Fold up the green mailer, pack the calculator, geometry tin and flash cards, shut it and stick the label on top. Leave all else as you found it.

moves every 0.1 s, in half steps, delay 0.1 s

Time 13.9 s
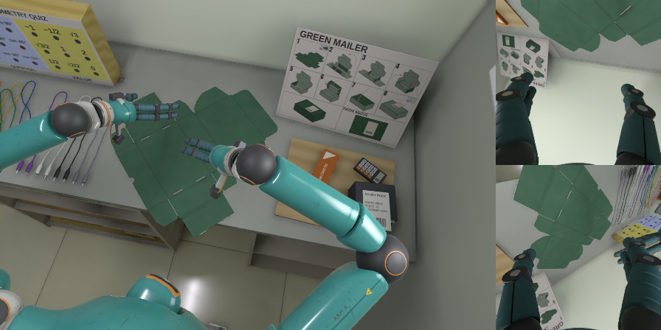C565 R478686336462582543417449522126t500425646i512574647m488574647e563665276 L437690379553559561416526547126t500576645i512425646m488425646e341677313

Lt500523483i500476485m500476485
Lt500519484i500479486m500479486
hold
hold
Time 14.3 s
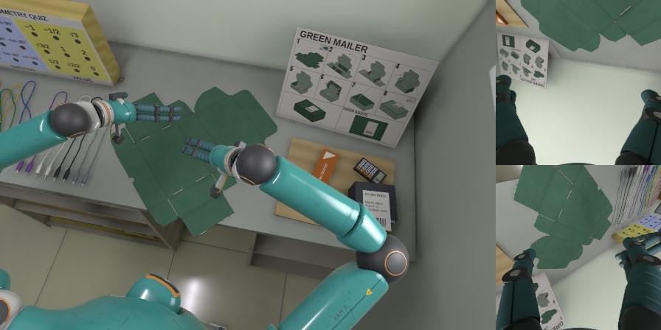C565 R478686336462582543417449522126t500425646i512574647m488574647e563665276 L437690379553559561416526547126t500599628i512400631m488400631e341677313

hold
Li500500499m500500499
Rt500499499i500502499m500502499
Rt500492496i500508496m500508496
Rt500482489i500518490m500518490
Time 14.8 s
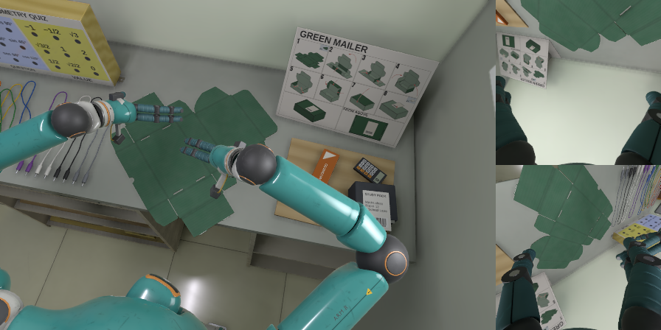C565 R478686336462582543417449522126t500424645i512575646m488575646e563665276 L437690379553559561416526547126t500601626i512399629m488399629e341677313

Rt500477483i500524485m500524485
Rt500480484i500521486m500521486
Rt500489490
hold
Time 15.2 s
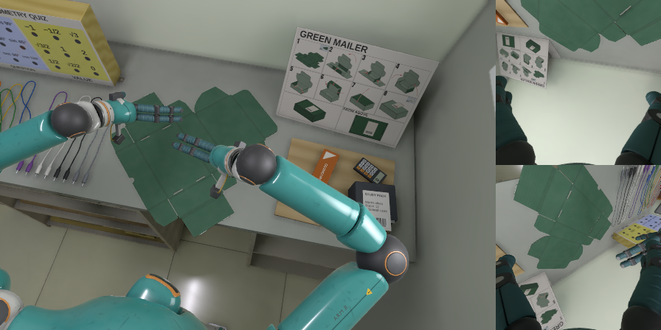C565 R478686336462582543417449522126t500400628i512599631m488599631e563665276 L437690379553559561416526547126t500601626i512399630m488399630e341677313

hold
hold
R493534507t500508507i500491505m500491505 L506532529t500493507i500509505m500509505
R489570514t500512510i500487508m500487508 L512564559t500488510i500513508m500513508
R487586517t500512510 L512580571t500488510i500513508m500513508
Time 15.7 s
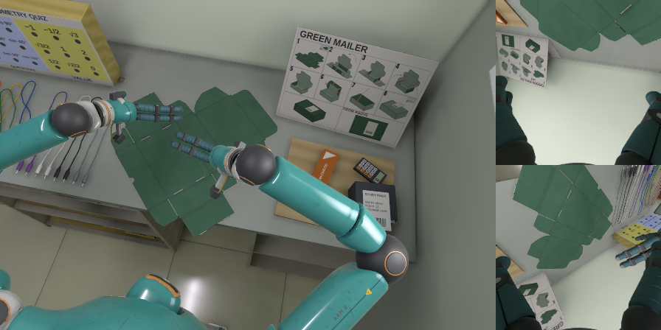C565 R478688336462582543417449522126t500400627i512600631m488600631e563666276 L437692381553558562416526547126t500600627i512402631m488402631e342678314

R487580517t500513509i500490506m500490506 L512572571t500488509i500512508m500512508
R487580515502498500500t500513509i500489507m500489507 L511572569t500489508i500512508m500512508
R487582515t500512507i500487508m500487508 L511576569t500489507i500511507m500511507
R487582515t500507504i500491505m500491505 L511576569t500498501i500501500m500501500
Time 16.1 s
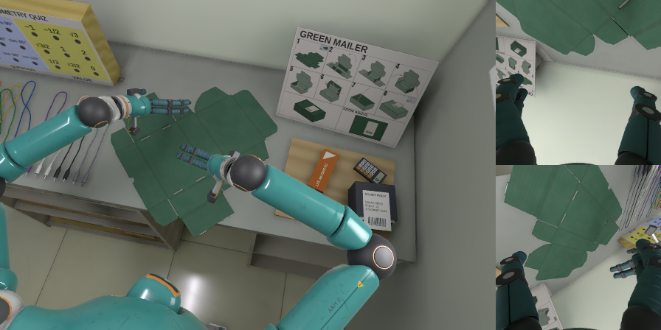C565 R474707340461582543416449521126t500416640i512586640m488586640e562676278 L440709397553559561416526547126t500585640i512417641m488417641e350687317

R489582514t500505502i500495502m500495502 L513576567t500489504i500508503m500508503
R492582510t500499499i500498501m500498501 L512580559t500498501i500504502m500504502
R495584507t500500501i500498502m500498502e493540497 L509586547t500499501i500501501m500501501
R497584505t500501501 L506596529t500500501i500501501m500501501
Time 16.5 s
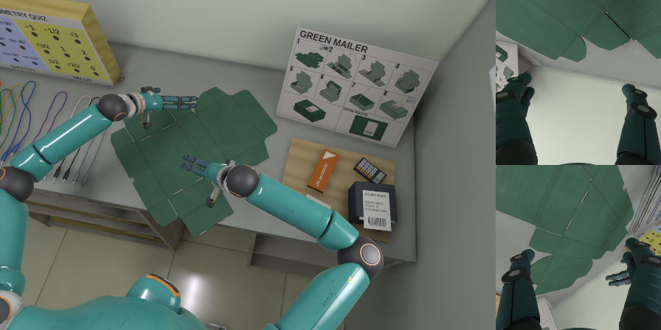C565 R472725343461581543416449521126t500424644i512577644m488577644e560686279 L442726411553559561416527547126t500575644i512425645m488425645e362694320

R498578500i500499501m500499501 L502594512i500501501m500501501
R500556498t500516505i500489504m500489504 L498566502
R502528500t500501501i500498501m500498501 L498530500
R500516500t500497499 L500516500
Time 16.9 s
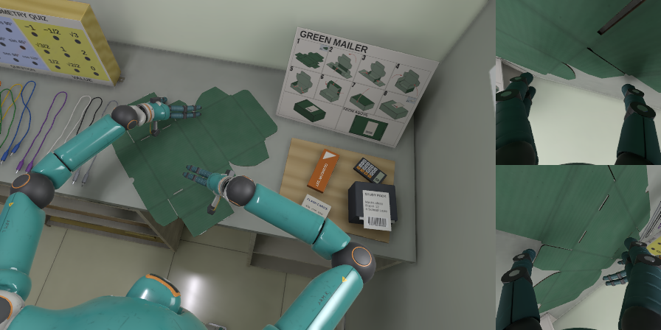C565 R471740343461581543417449521126t500428646i512574647m488574647e559695277 L443744415553559561416526547126t500576645i512426646m488426646e369703319

R500516500 L500516500
R502518500t500493497i500502499m500502499 L500512500
R504518499498502500500t500492497
Rt500491497
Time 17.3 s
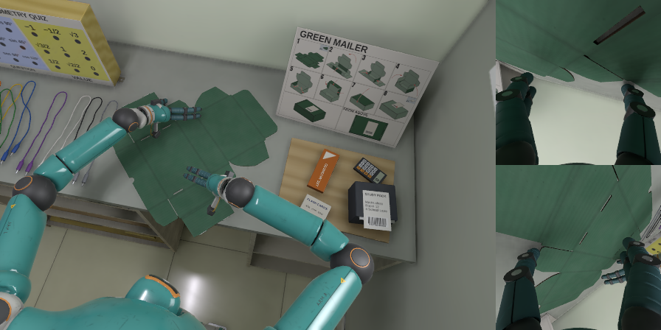C565 R471741344461581544416449520126t500431647i512573647m488573647e558695277 L443746415553558562416525547126t500575645i512426646m488426646e370703319

Rt500489496
R500514500t500488495 L500508498t500499500
R485506499t500487495 L495502487
R473500497t500487494 L494496471496500499500
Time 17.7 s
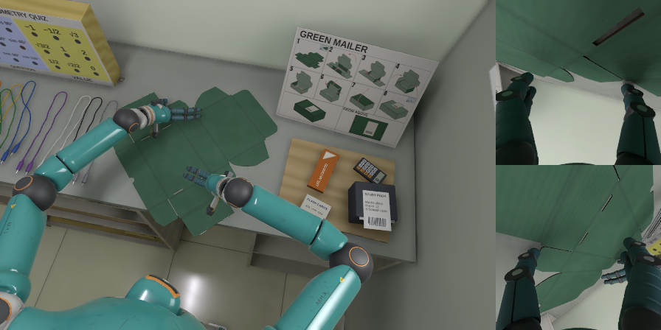C565 R471741344462582544416450520126t500430647i512574647m488574647e557695278 L443746415552558563415524548126t500575645i512426646m488426646e369704319

R491498483499498504500t500489495 L498494458490498500500
R521500469501498504500t500495497 L505494450486496503500
R542500467503498504500t500498499 L508494447485496505500
R543500469502496502500t500501500 L506498448485494507500t500501500
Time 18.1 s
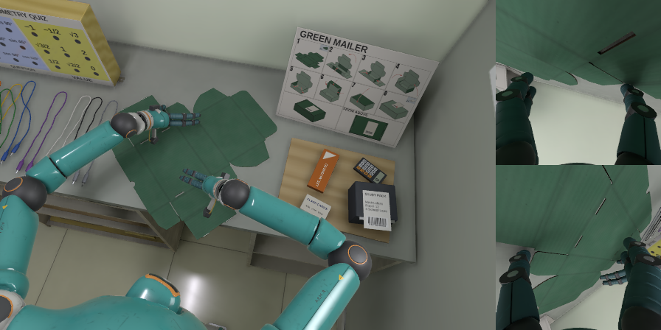C565 R470741341462582543416450519126t500418642i512574647m488574647e558695277 L443745407550562560415526545126t500574645i512426646m488426646e363704318

R538500474t500502501 L501498451483494507500e484484501
R534500477502496500500t500503501 L494498450483496507500t500500501
R531500482502494500500t500503502 L488498451481496508500
R526500487502494500500t500504502 L485500452481496508500
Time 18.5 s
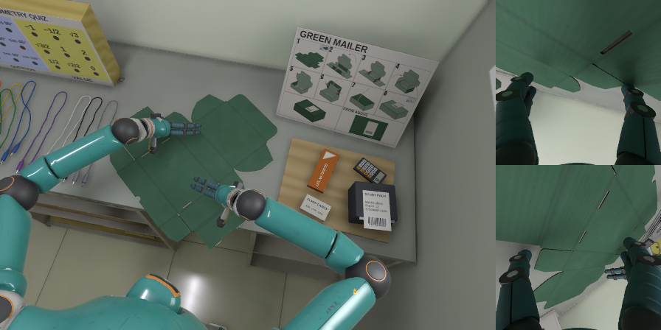C565 R478741335460581544415450516126t500420643i512574647m488574647e566693269 L443745396545571554412526539126t500576645i512426646m488426646e359701317

R521500494502494500500 L480500451483496509500
R518500499502492500500t500503501 L474500450485496509500
R513500502502492500500 L470500451485496507500
R511502504502494500500 L468502451485498507500
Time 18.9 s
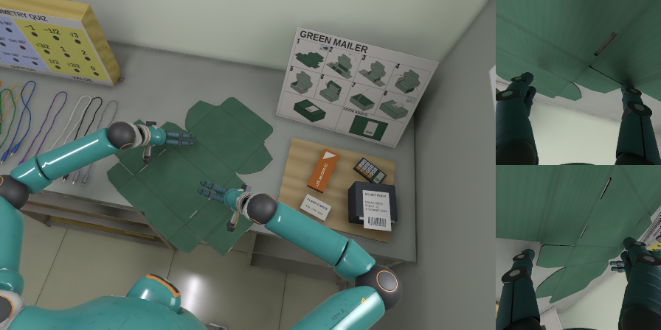C565 R483741333458580543414450511126t500424645i512574647m488574647e570691264 L438745385538580546409524533126t500575646i512426646m488426646e354698316

R507502507502494500500 L468502449487498507500
R504502509502494500500 L465502446487498507500t500500499
R500500510502492500500 L465502444489498506500
R498500511500492500500 L464500442489498506500
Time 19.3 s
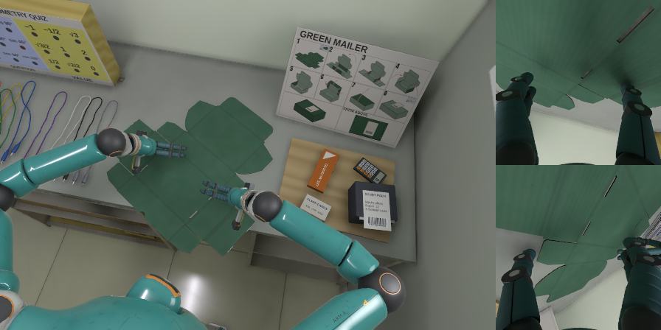C565 R485741335456580542414450506126t500425645i512574647m488574647e570690263 L431746373533586539407523529126t500575646i512426646m488426646e347696314

R496500511500492500500e496492509 L465502437489498506500
R494500509502492500500 L468502439491498506500
R494500509502494500500 L473502444491500506500
R493504507500496500500 L478502451493500504500
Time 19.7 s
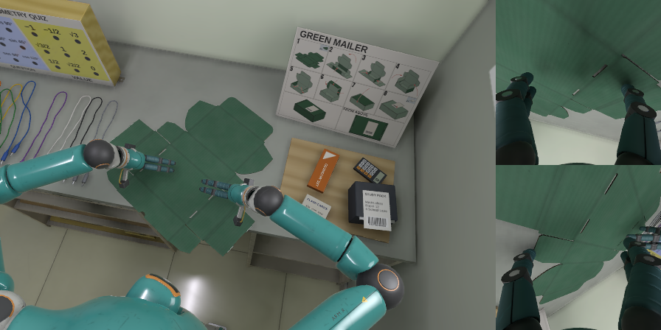C565 R484741337454580540413450500126t500425645i512574647m488574647e569689265 L423746360529590533406520526126t500575645i512426646m488426646e339694309

R495502507500496500500 L485500466494500503500
L490502480
L496502491
R498500500 L499500496
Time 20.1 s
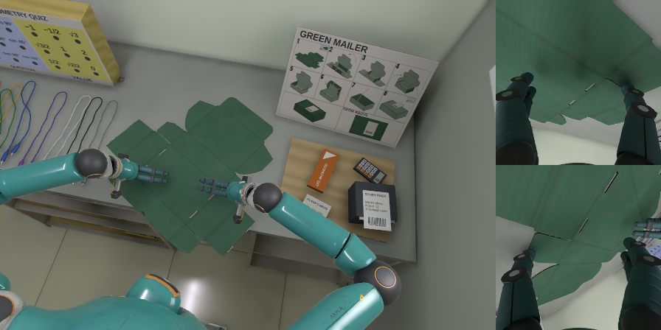C565 R483741338453580538413450497126t500425645i512574647m488574647e568689266 L420746352526592529405519525126t500575645i512426646m488426646e335693307

hold
hold
R499500494 L511488535
R499500486 L521476567500500498500
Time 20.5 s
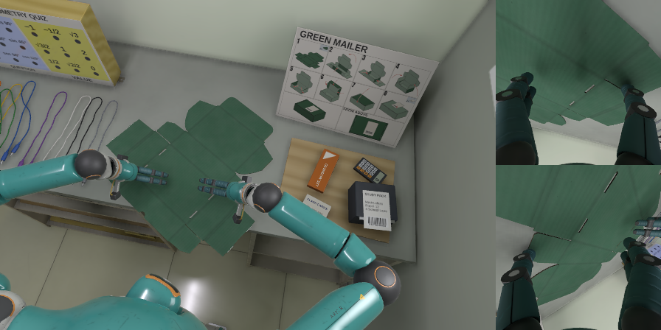C565 R483741338453580538413450497126t500425645i512574647m488574647e568689267 L419746351526592529405519525126t500575645i512426646m488426646e335693307

R501500485 L532480581
R499500486 L539492582500500498500
R497498484 L539496584
R499498484 L539496584500500498500
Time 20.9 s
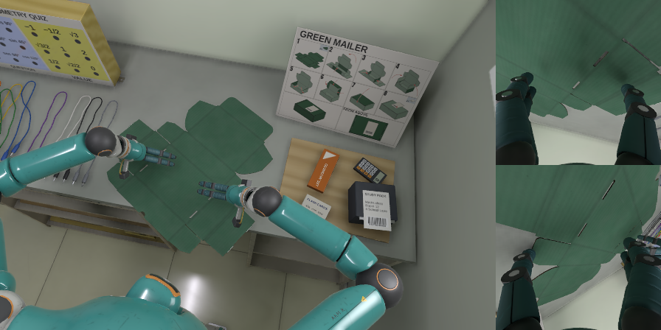C565 R482741335453580538413450497126t500425645i512574647m488574647e569689265 L426742368527592529405520525126t500575645i512426646m488426646e345693314

R499500484 L539494584
R499500486 L538498580502500498500e573490529
R497498484500498500500 L535512573
R497500486 L526526560
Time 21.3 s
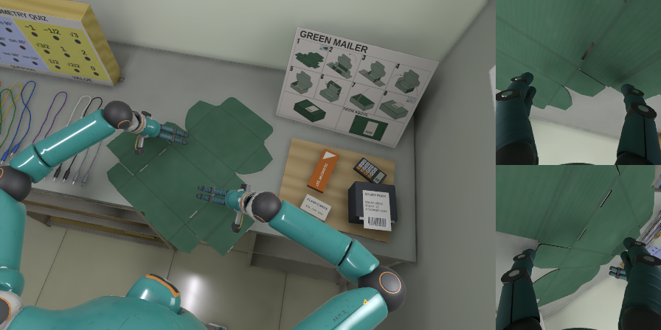C565 R482741332453579539413450497126t500425645i512574647m488574647e570689263 L434741386529592528406522525126t500575645i512426646m488426646e361692321

R500506492 L515526534500500500500
R501510496 L504516511
R500512498 L498512502
R498514498 L498514498
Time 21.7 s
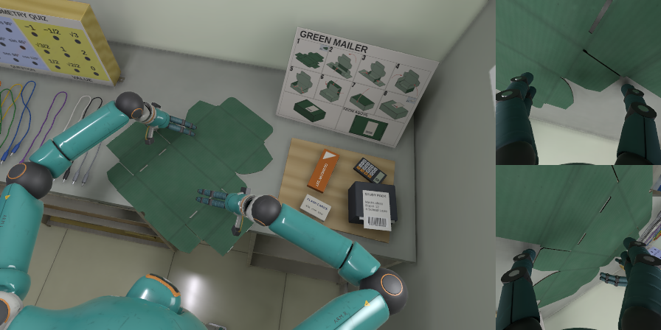C565 R482741330453579538413450497126t500425645i512574647m488574647e571689262 L438745394529591528406523525126t500575645i512426646m488426646e371693323

R500514500 L500510500
L500508500
Lt500499501
R498512500
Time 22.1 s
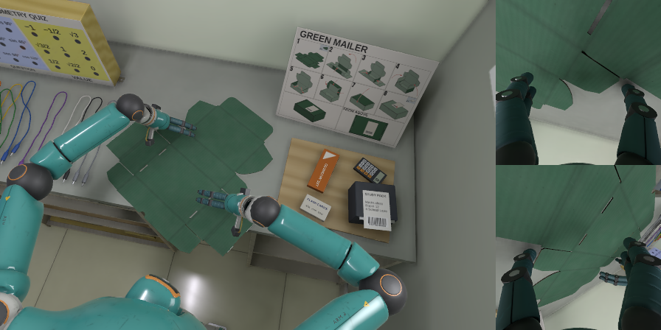C565 R482742330454580539412452496126t500426646i512574647m488574647e570689263 L438747394529591529406522526126t500576645i512426646m488426646e371693322

R496510501t500498500 L498506498
R485506499 L498502490
R477500498 L498500480
R487500498 L497500472
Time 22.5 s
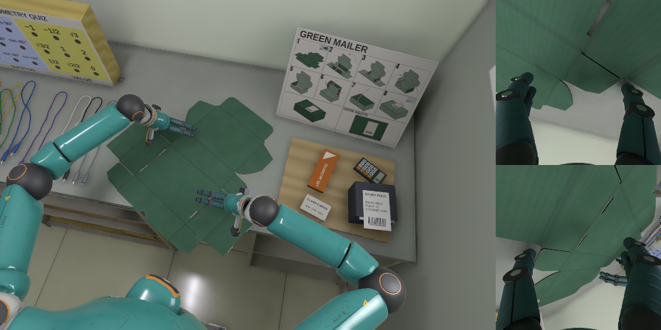C565 R481742330455580539412452497126t500424645i512574647m488574647e570689264 L438747393528591529406521526126t500576645i512426646m488426646e371693322

R504500499 L492500467
R516500501t500502501 L486500458
R521502504t500501500 L483502454
R520502506 L480502451500498500500t500499500
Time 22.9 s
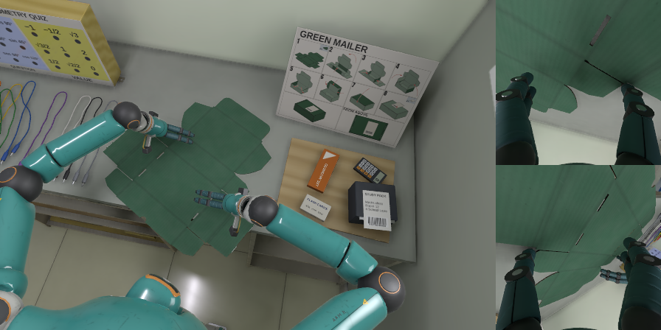C565 R481741330453580538413451497126t500425646i512574647m488574647e570689263 L436746386529591529406522526126t500575646i512426646m488426646e364694321

R516502507t500500499 L478502449
R510502510t500499499 L475502448
R509502513t500498499 L473502446498500500500
R503500516 L471502445498500502500
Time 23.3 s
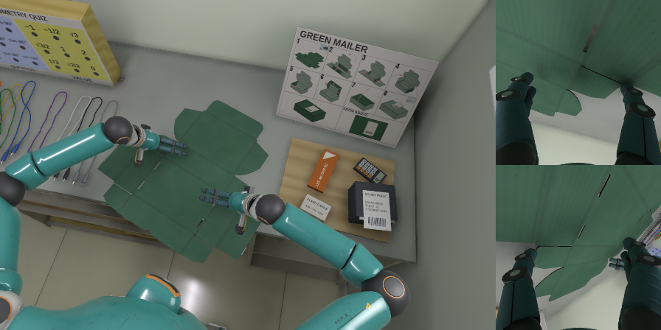C565 R485741331453580538413450497126t500427646i512574647m488574647e571688262 L432747375528591529406521525126t500575646i512426646m488426646e353695317

R499500516 L469502445e453490479
R497502517t500498499 L469502445
R495502515 L471502447500498500500
R493502516 L476502450
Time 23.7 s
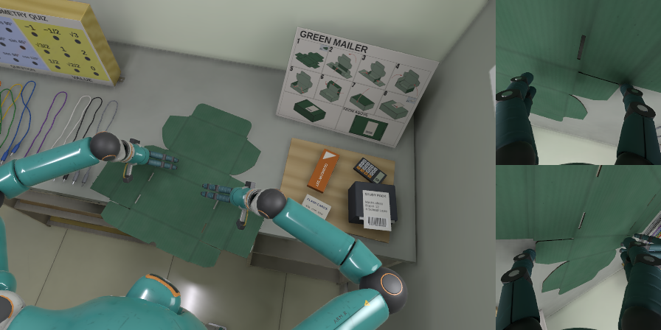C565 R485741335453580538413450497126t500425645i512574647m488574647e570689263 L425747363527592529405520525126t500574646i512426646m488426646e343694312

R492502514 L479502457t500501500
R494502509 L484502469498500500500
R495502507 L488502478
Rt500501501
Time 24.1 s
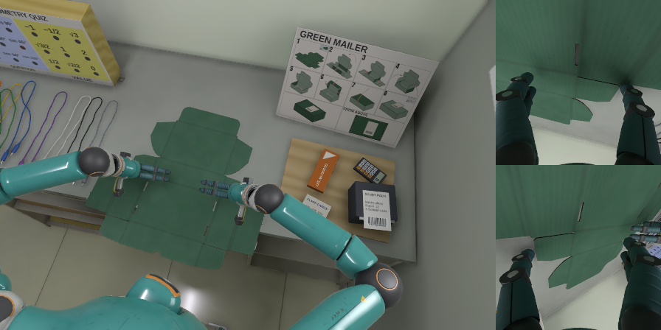C565 R484741337453580538413451497126t500423644i512574647m488574647e569690266 L421747354527592530405520525126t500574646i512426646m488426646e336693308

R498502502500500502500 Lt500501500
Rt500502501 L500502500
R500502500
R500500500t500502501 L500500500500500500500
R500490502 L498490502t500502499
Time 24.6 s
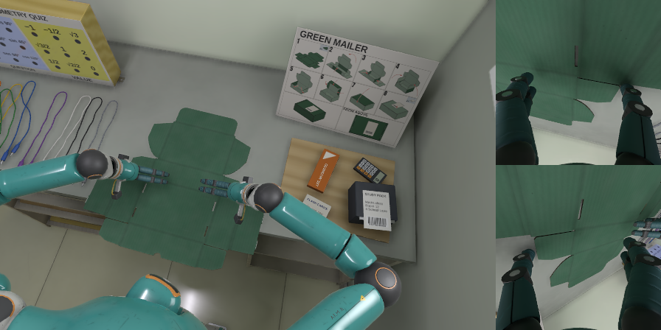C565 R483741338453580538413451497126t500424645i512574647m488574647e569690266 L420747352526592529405519525126t500575646i512426646m488426646e336693307

R503474504 L497476507
R503450504 L499450506t500501499
R500434502 L500434502t500499500
R500454502t500499499 L500452500
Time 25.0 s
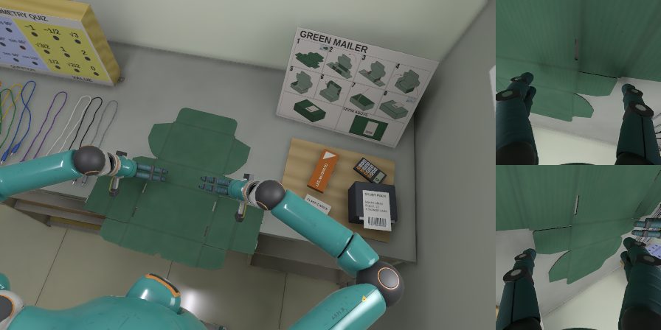C565 R484736338453580538413450497126t500425646i512574647m488574647e569687266 L419742353526592529405519525126t500576645i512426646m488426646e335690308

R500486500
R500500500
hold
B499501500
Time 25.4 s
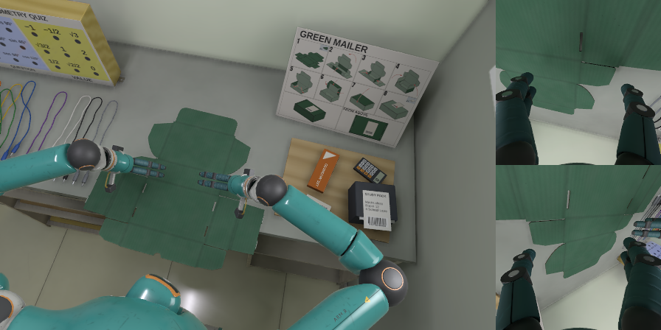C565 R484730338453580538413450497126t500425645i512574647m488574647e569684266 L419736353526592529405519525126t500575645i512426646m488426646e335687308

B491504497
B477511493
B465518490
B459521488
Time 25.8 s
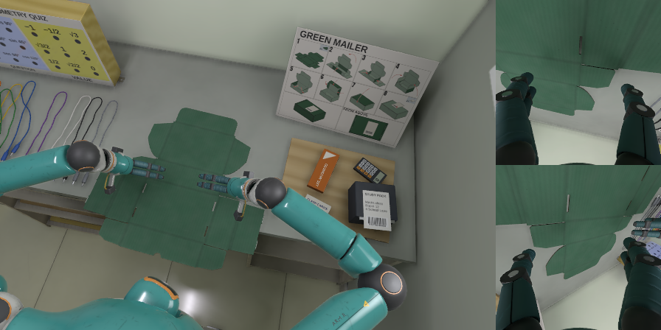C565 R482730333453579538414450498126t500425645i512574647m488574647e564684257 L418736349527592528405519526126t500575645i512426646m488426646e331687302

B462519489
B473513492
B488506496
hold
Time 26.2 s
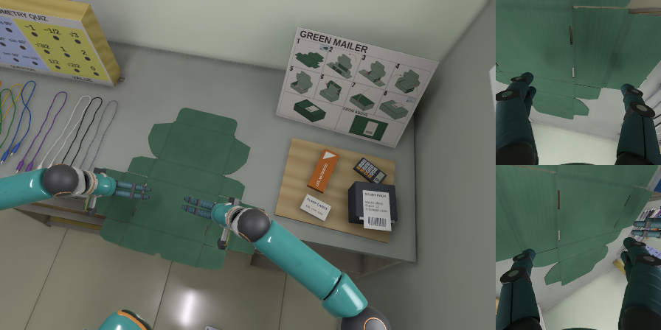C565 R474729318455579540413450500126t500425645i512574647m488574647e557684243 L410735335528592529406520529126t500575645i512426646m488426646e325687295

hold
hold
L500498498
hold
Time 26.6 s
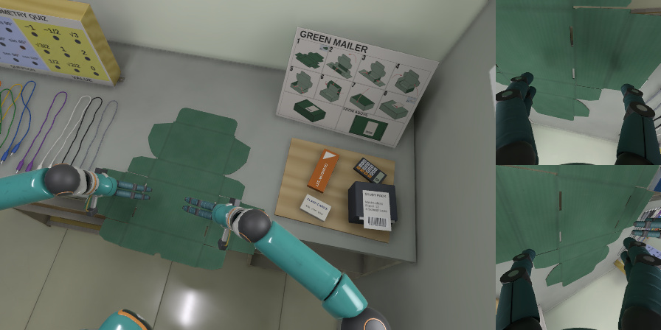C565 R475730319454579540413450501126t500425645i512574647m488574647e557684243 L411736336528592528406519529126t500575645i512426646m488426646e325687295

hold
hold
R517502525504506511500t500510500i500492500m500492500 L528506464503496504500
R532502549509514523500t500513500i500488500m500488500 L555512426504492509500
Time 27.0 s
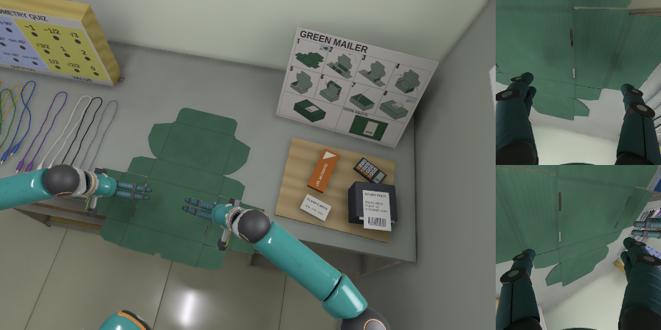C565 R475730319454579540413450501126t500425645i512574647m488574647e557684243 L411736336528592528406519529126t500575645i512426646m488426646e325687295

R542506559510516529500t500512500i500489500m500489500 L568516411504492511500
R543504561512516528500t500509500i500489500m500489500 L568516411504492511500
R543506561512518528500t500506500i500489500m500489500 L566518412504492511500
R540504559512518528500t500505500i500489500m500489500 L565518414504490511500
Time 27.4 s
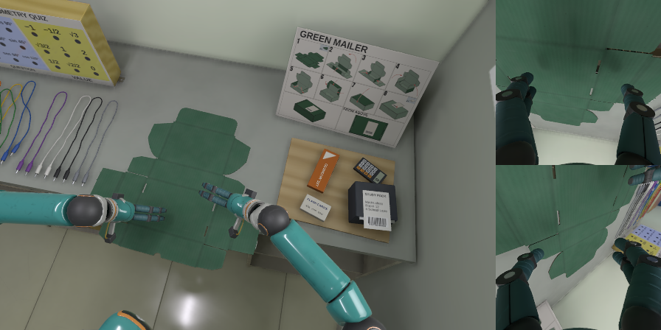C565 R482730330445567550425434505104t500439646i512560647m488560647e558690239 L424739319519593532403512524126t500575645i512426646m488426646e339693301

R540504557512516528500t500505500i500489500m500489500 L562528419504492509500
R540504559511516526500t500507500i500489500m500489500 L553536428504494507500e598524511
R540506559511518526500t500508500i500489500m500489500 L530542457501496506500e558504507
R538506558511518526500t500508500i500496500m500496500 L509542486500498502500e518502500
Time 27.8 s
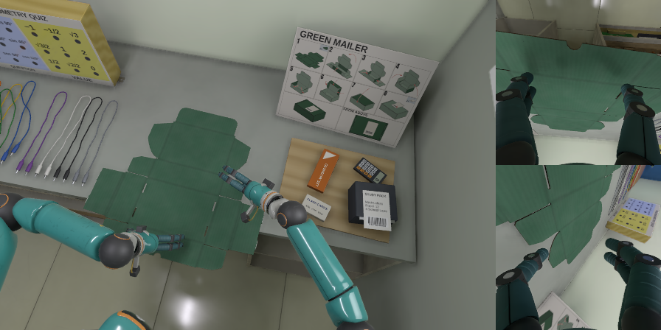C565 R491731345438548562444418508080t500448646i512545647m488545647e555702238 L438746300510593536402503518126t500575645i512426646m488426646e364699306

R538506558512516528500t500508500i500495500m500495500 L500534498
R538508558510516529500t500509500 L498526500
R540508559509518527500t500499500 L500522500
R537506554509516525500t500510499i500489499m500489499e458542523 L500520500
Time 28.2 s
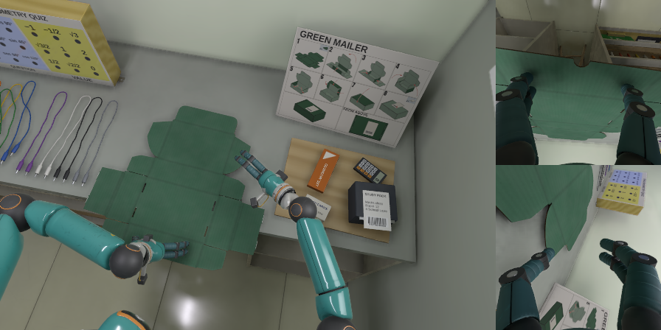C565 R498731357437532571462408507066t500456646i512539647m488539647e549712240 L438752300509593537401503517126t500575645i512426646m488426646e364701305

R521506533507510515500t500502500i500498500m500498500e472524516 L500512500
R506502511503504506500t500513499i500493499m500493499
Rt500499500i500505500m500505500
Rt500498500
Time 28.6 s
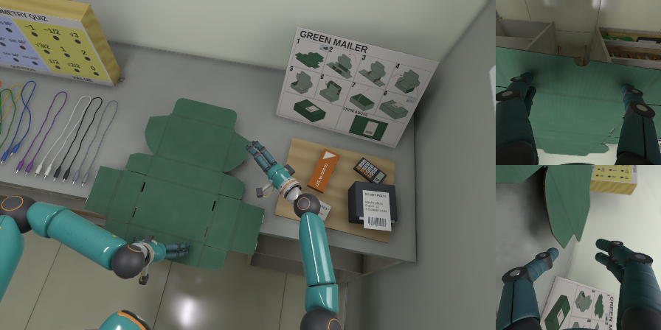C565 R503732365439521577474404505054t500463645i512533647m488533647e543717244 L438755300509593537401503517126t500575645i512426646m488426646e364702305

hold
hold
R468524504 L500502500
R437546510 L500504500
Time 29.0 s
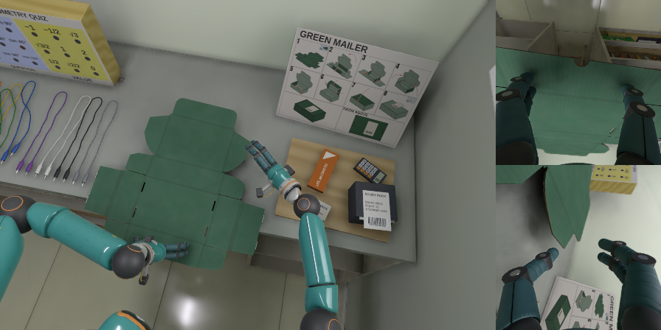C565 R503732364440521577474404506059t500461645i512538646m488538646e543718244 L438755300509593536402503517126t500575645i512426646m488426646e364702305

R414538517
R412512521
R444500515 L500488500
R480500504 L501476504
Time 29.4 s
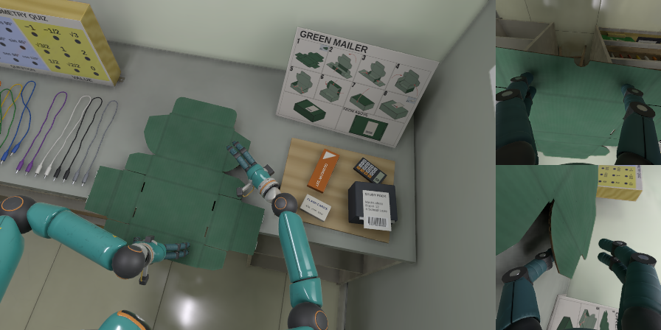C565 R486738368440521577474404505060t500461645i512538646m488538646e536722248 L438755300509593536401503517126t500575645i512426646m488426646e364702305

L505460526
L510452551
L519464574
L526482591
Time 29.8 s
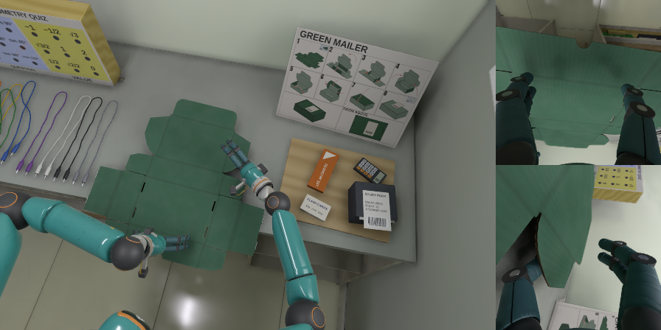C565 R484738368440521577474404505060t500461645i512538646m488538646e535722249 L439748305509593536402503517126t500575645i512426646m488426646e363697307

L527490599
L527494595
L522506573
L515520548
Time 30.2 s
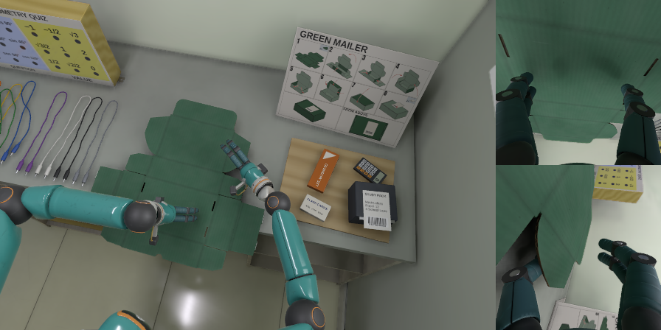C565 R484739368440521577474404505060t500461645i512538646m488538646e535722249 L445745325509593536401503517126t500575645i512426646m488426646e366693308

L507534523
R498498500502498498500 L502538508
R491488498506488491500e502490508 L500526500
R485476495511478486500t500500501i500501500m500501500
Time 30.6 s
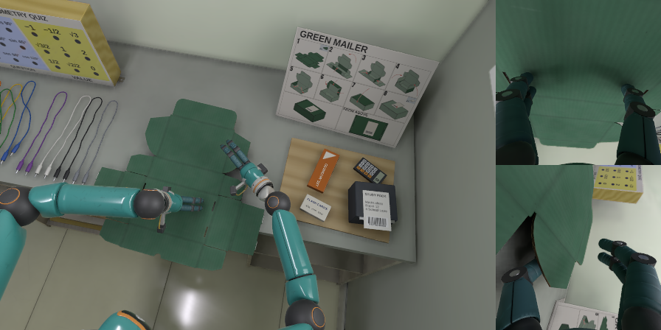C565 R484739368439521577473404505061t500460645i512538646m488538646e535722249 L447750332509593537401503517126t500576645i512426646m488426646e368695308

R484462489513472481500t500501500
R486454482515470481500
R487446474517470482500t500504500 Lt500498501
R488448468517470482500t500503500i500501500m500501500
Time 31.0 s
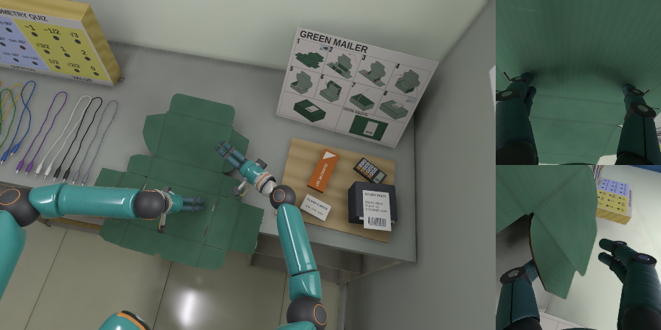C565 R481732365429523566461408490064t500457646i512539646m488539646e536718251 L447750332509592537401503517126t500577645i512426646m488426646e368695307

R487448464517470484500t500504500 Lt500497501
R488452458519470484500i500501500m500501500 L497516496500500500500
R486458452519470484500t500504500e523482491 L497516494514500497500
R487462443520470486500t500503500i500502500m500502500e524482487 L496516493527500495500t500496502
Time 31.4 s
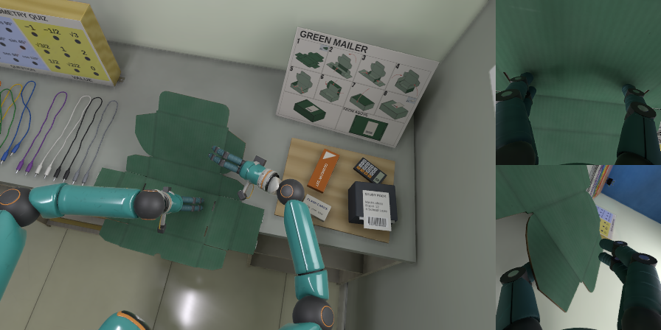C565 R478722356418524553455416468065t500457646i512539646m488539646e539715250 L447750332509592537401503517126t500577645i512426646m488426646e367695307

R483468436520472486500e524490479 L496516491535500491500i500501501
R482472430522474486500t500501500i500503500m500503500e525494473 L496516489535500491500
R481484424523476483500e528500466 L496516491535500491500
R478488419525478483500t500499500i500503500m500503500e528502458 L496516491535500491500t500496502
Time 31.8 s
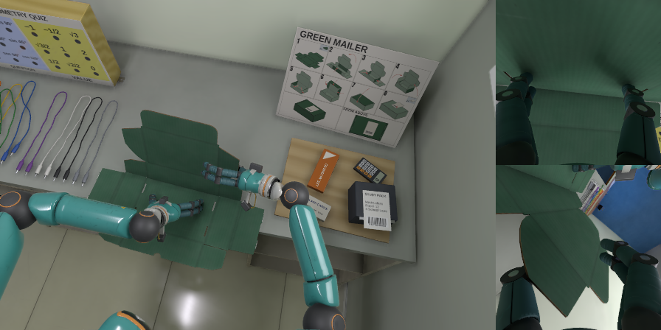C565 R475715342412526539455428447066t500458646i512541646m488541646e545712246 L447750331514580558402505518126t500576645i512425646m488426646e365698306

R477500413527480482500t500499500e529506450 L496516491535500491500i500502501
R477510413527480482500t500498500i500503500m500503500e526508446 L496516491531502492500
R479524414527480482500e520514445 L498514492519502494500t500496501
R480532416528482484500t500497499i500505500m500505500e516516444 Li500503501
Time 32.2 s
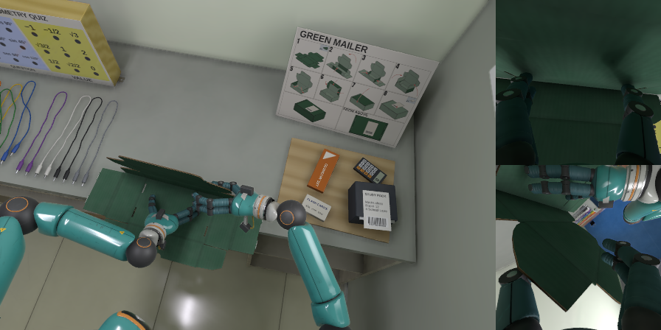C565 R471715323410530531457447427073t500454646i512544646m488544646e551714235 L446750330518561577402506519126t500576646i512425646m488426646e365704305

R482542420528482484500e512520445
R484548428526482485500t500499500e508520449 Lt500495502
R492532457515488491500 Li500503501
R497510486
